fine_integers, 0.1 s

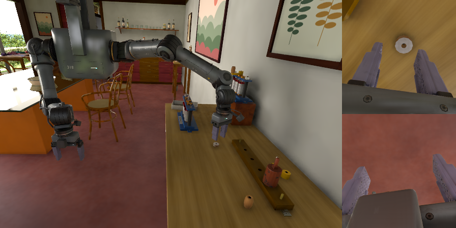R 461 42 784, 0 0 -100, 0 -100 0, 94. L 382 749 859, 0 -1 -100, 53 -85 0, 47. Base. Camera 1138 466 1303, -92 4 -40, 3 100 4
46148,4226,78368,-31415,2,-10,9400,38210,74883,85929,30162,8616,-69,4740,0,0,0

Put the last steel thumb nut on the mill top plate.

46118,4218,78351,-31414,2,-3,9400,38342,74926,84981,30227,8507,48,4740,-3,14,-1
